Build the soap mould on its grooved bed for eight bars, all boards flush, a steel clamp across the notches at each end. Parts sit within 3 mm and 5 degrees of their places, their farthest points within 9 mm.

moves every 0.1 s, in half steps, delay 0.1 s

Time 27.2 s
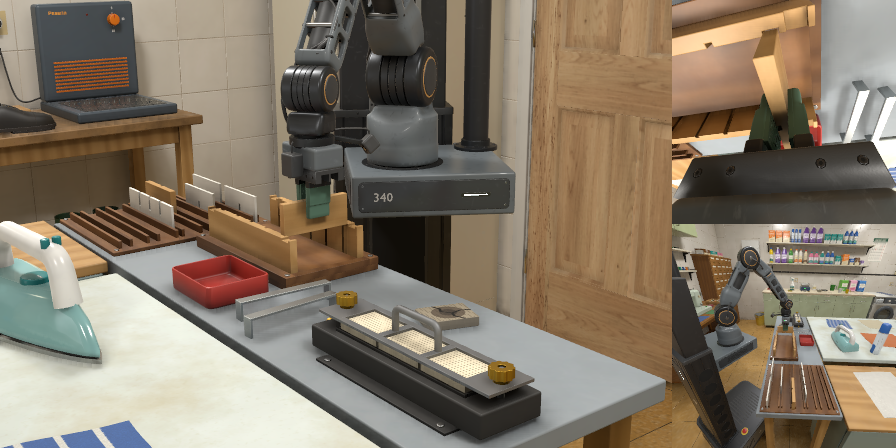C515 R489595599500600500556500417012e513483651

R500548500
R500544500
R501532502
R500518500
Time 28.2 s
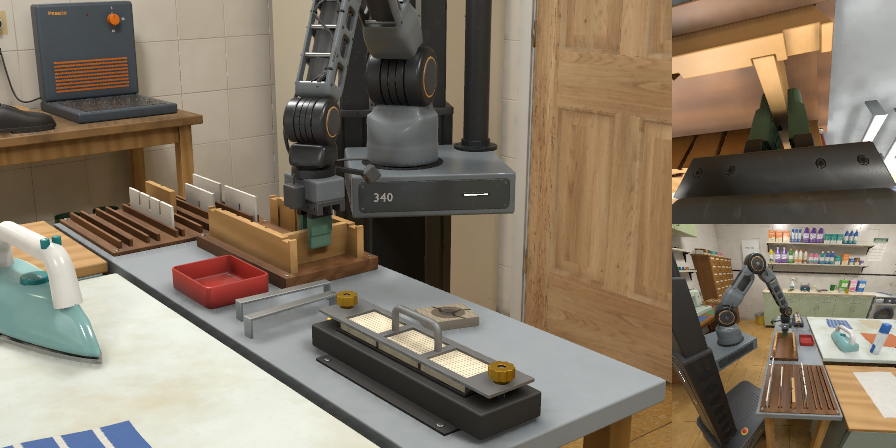C515 R489607599500600500556500417012e510489644

hold
hold
R500496500
R500482500
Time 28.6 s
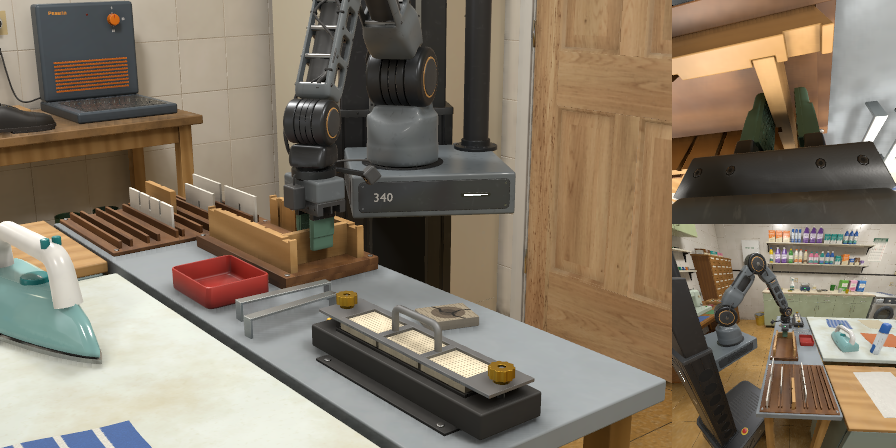C515 R489607599500600500556500417024e510489644

R498464501
R495446504
R489438512500500500504
R470446536
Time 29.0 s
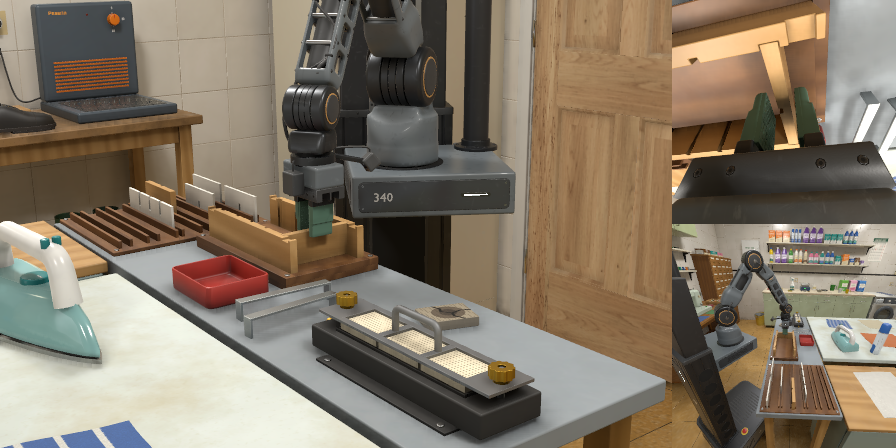C515 R489600600500600500556500417024e512485648

R449462563500498500500
R430482584500488500500
R422496594500476500500
R419504596503460500500
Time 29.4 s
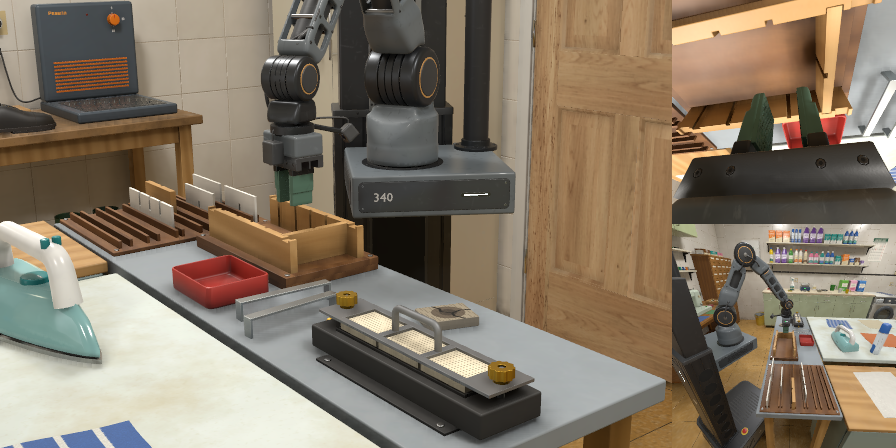C515 R479591612500600499559499420028e511480660

R418506597501446502500
R417508600501438502500
R417510600501434502500
R418510597501432502500
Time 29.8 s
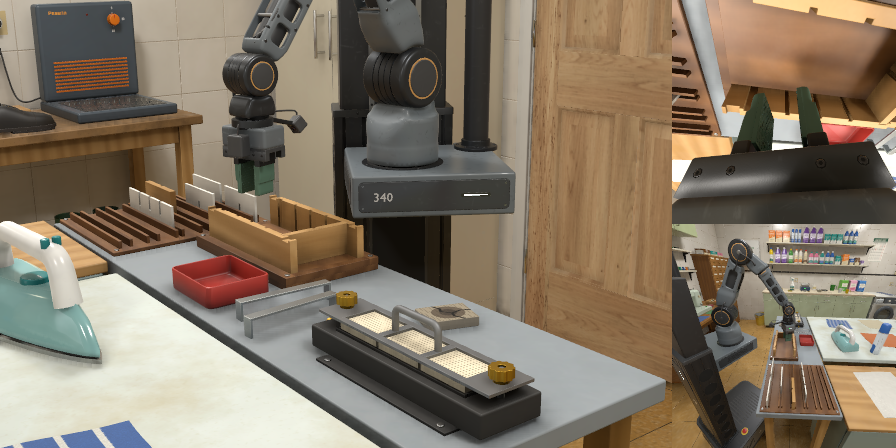C515 R461592633501600499584499446028e505479667

R418510597501432502500
R419510599501434502500
R417510600501434502500
R417510600503434500500
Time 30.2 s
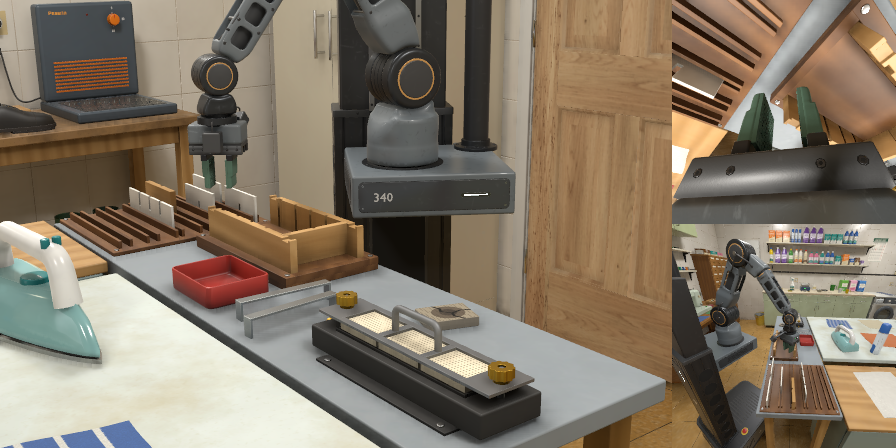C515 R444594653501600499600499492028e496482674

R418512597503434500500
R418512597501438502500
R419514599501446502500
R422518596501462502500
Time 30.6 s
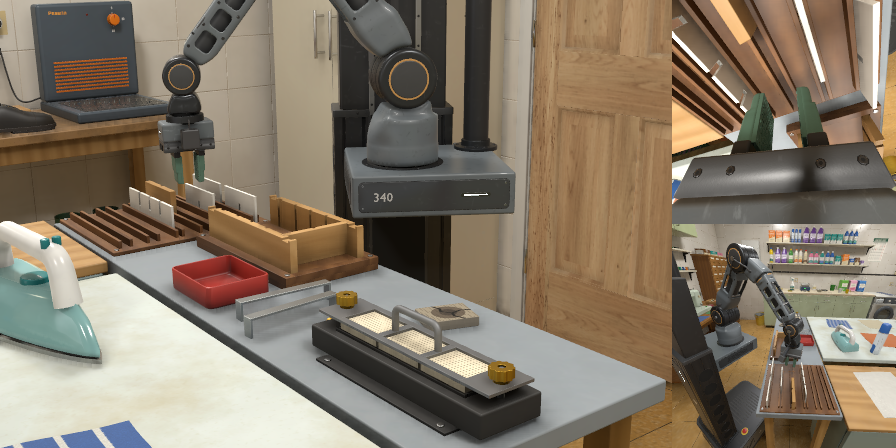C515 R426596674501600500592499539028e485487682

R427520587500476500500
R444520564500488500500
R466520540
R486514517
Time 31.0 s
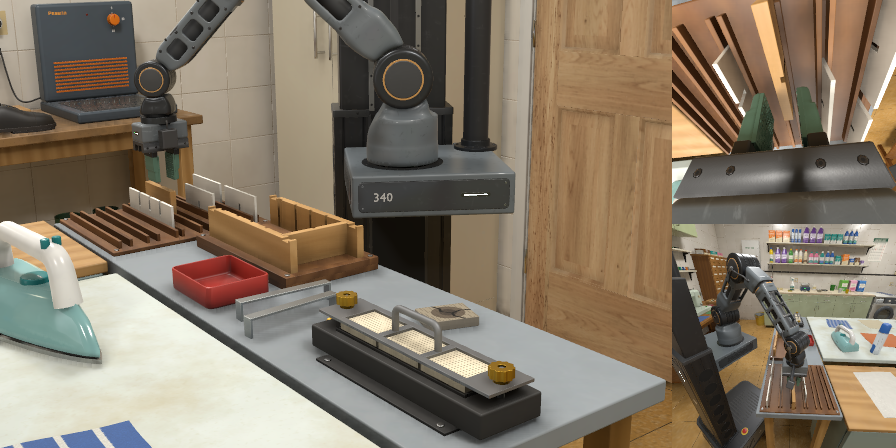C515 R412600692501600499583499556028e475495690

R495506504
R497500500501500502500
hold
R500502500
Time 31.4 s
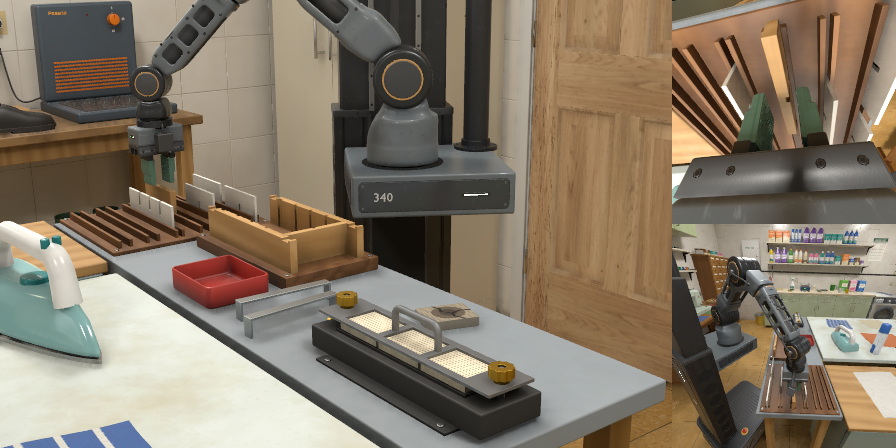C515 R410601694501600500583500557028e473497691

R502514499
R500526500
R500534500
R500534500500500500473
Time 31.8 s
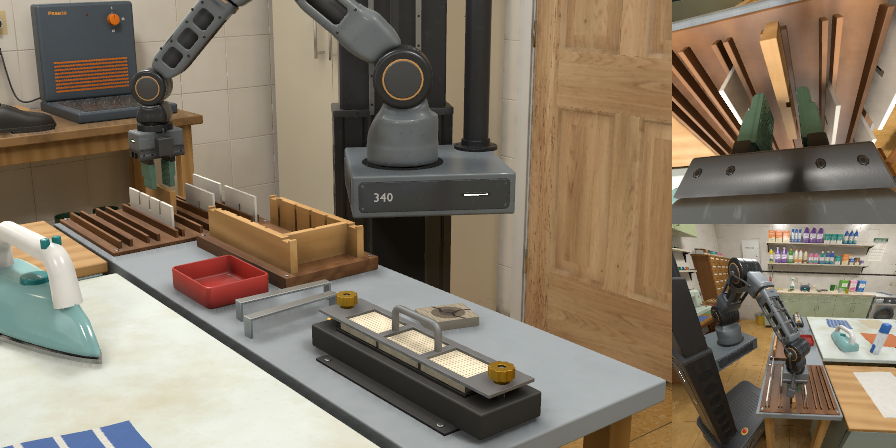C515 R410604694501600500583500556028e472498691

R500526500
R500514500
R500506500
hold
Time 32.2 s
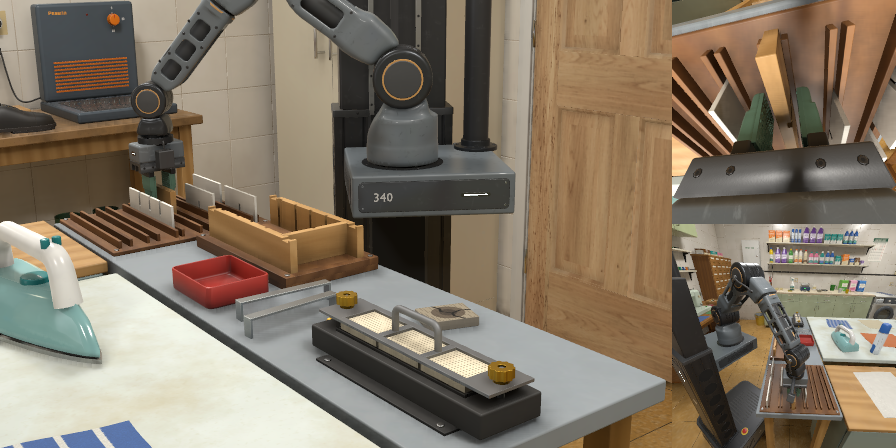C515 R409610694501600500583500557028e470501691

hold
hold
hold
hold
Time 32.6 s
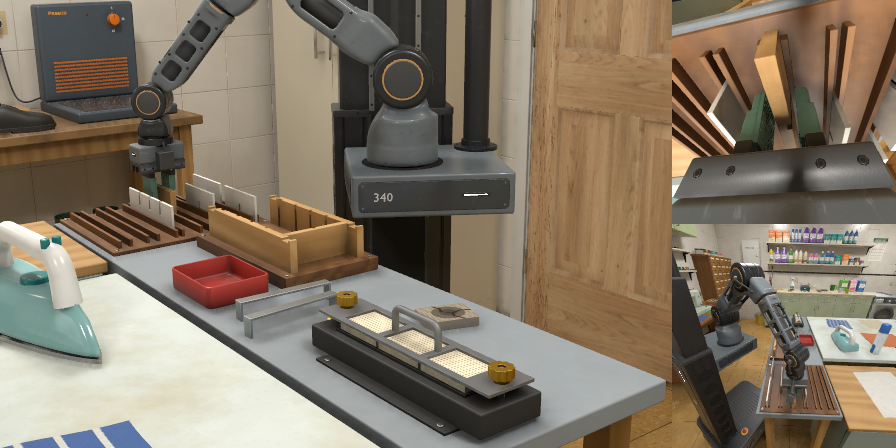C515 R409610694501600500583500556021e470501691

hold
R500486500
R502468499
R503440495500504500500
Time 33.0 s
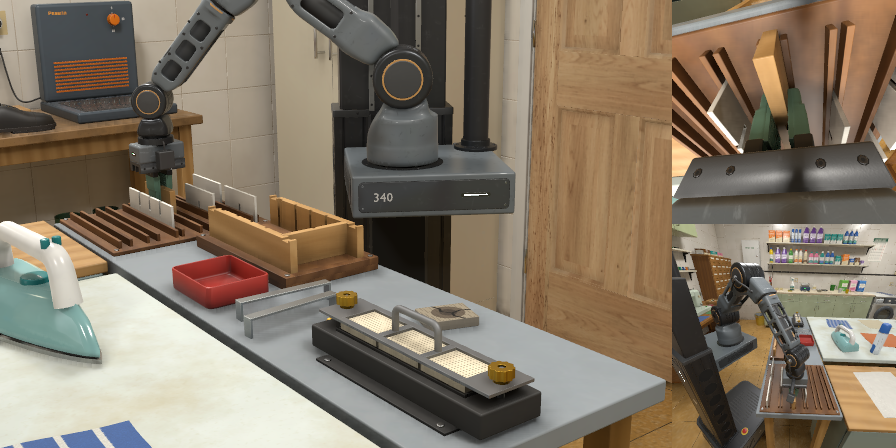C515 R409609694501600500582499557012e470501691

R508420488500512500500
R525418473500528500500
R543430455500544500500
R560448435500564500500
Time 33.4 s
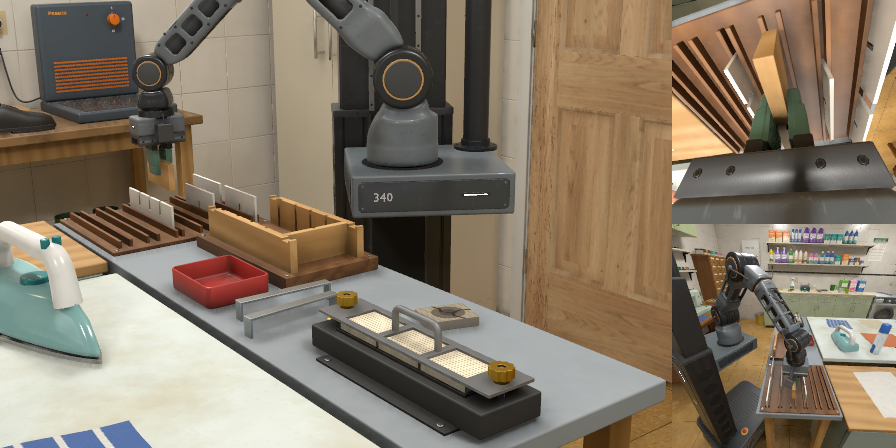C515 R412594691500600500588500547012e478492689

R574464420500578500500
R580482412499584498500
R582496411499584498500
R582504411499586498500
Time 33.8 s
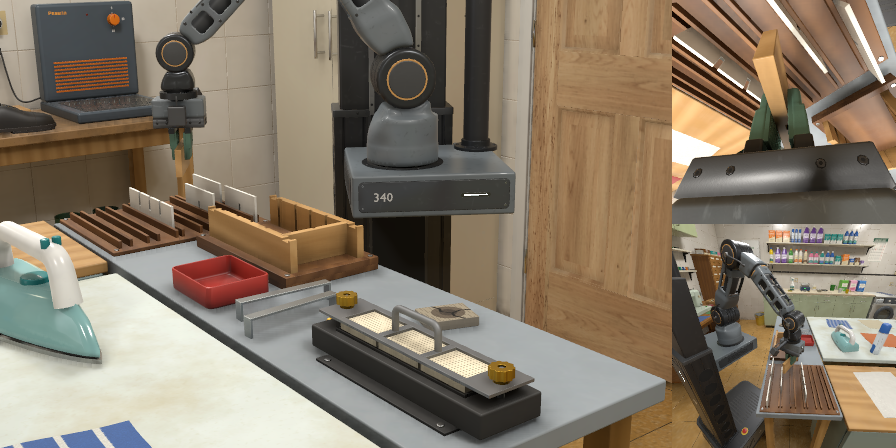C515 R427586676500600500600500495012e492483683

R583508413500586500500
R585510411498582501500
R582512411497574500500
R576516416499556498500
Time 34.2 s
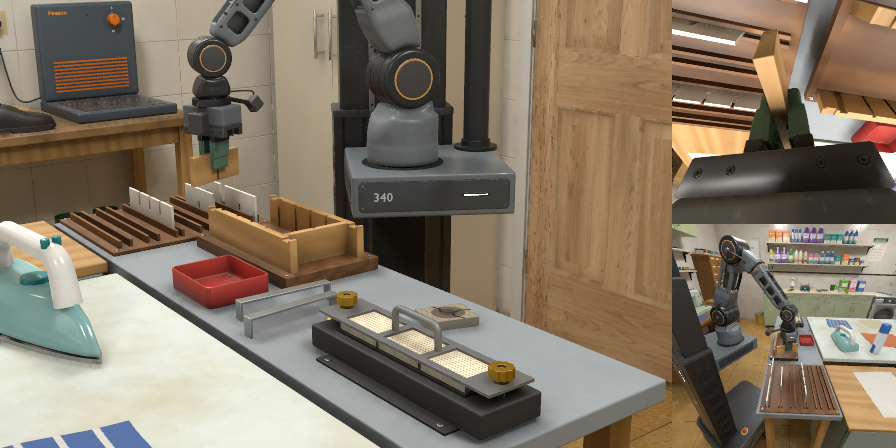C515 R445587657499600500578501437012e502478677

R568520426499534498500
R548520448499516498500
R528518471
R511512488
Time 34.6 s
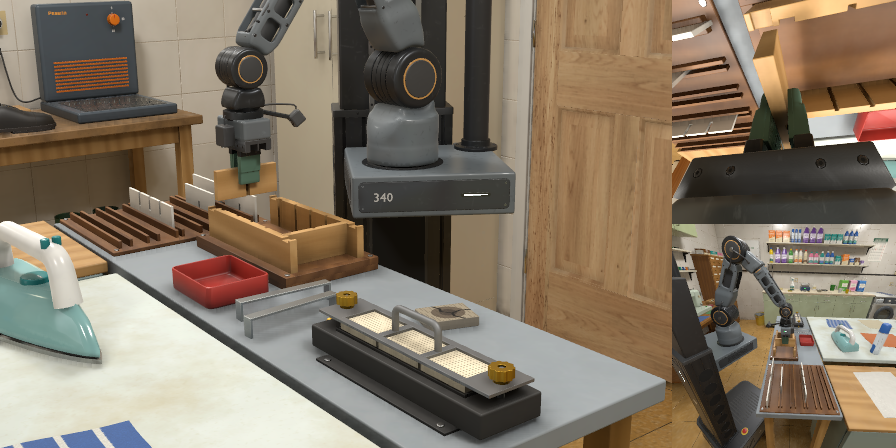C515 R459591642500600500557500418012e506478672

hold
hold
hold
R500506500
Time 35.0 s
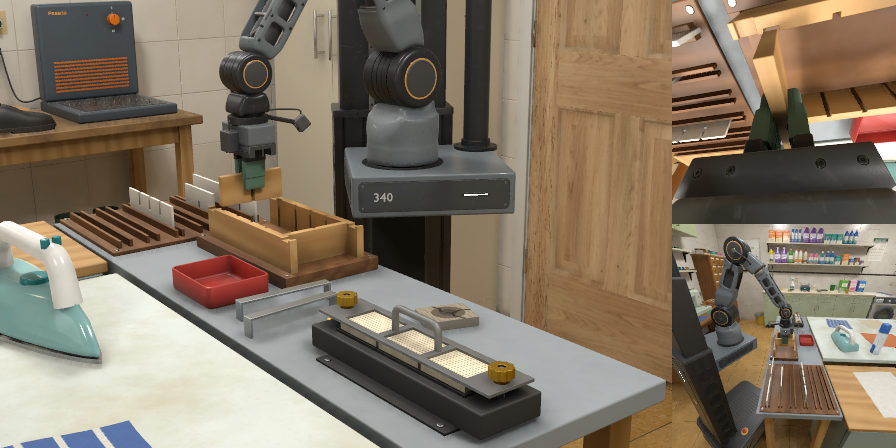C515 R461592640500600500557500418012e506478671

R500510500
R500512500
R500516500
R500530500
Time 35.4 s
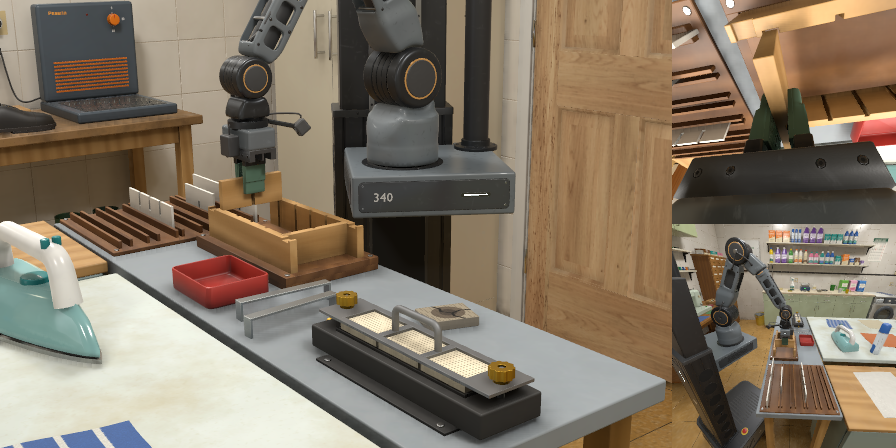C515 R461594640500600500557500418012e505479670

R500542500
R500546500
R500544500
R500532500
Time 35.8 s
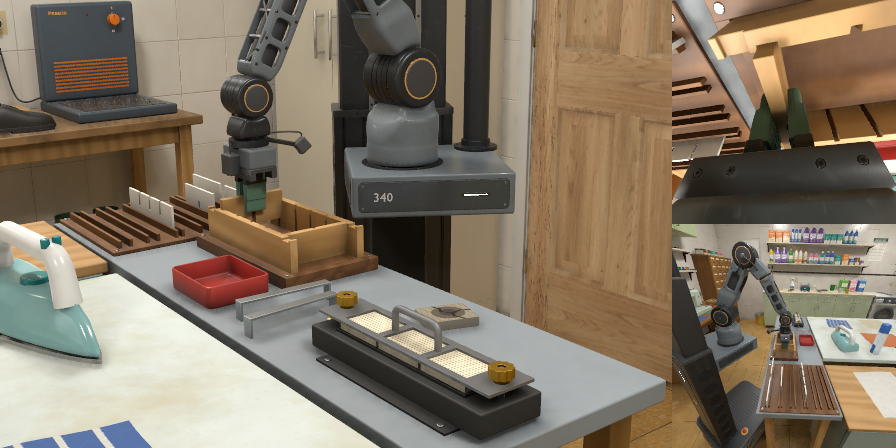C515 R461603640500600500557500418012e499482666

R500518500
hold
R500502500
hold
hold
R500502500500500500512
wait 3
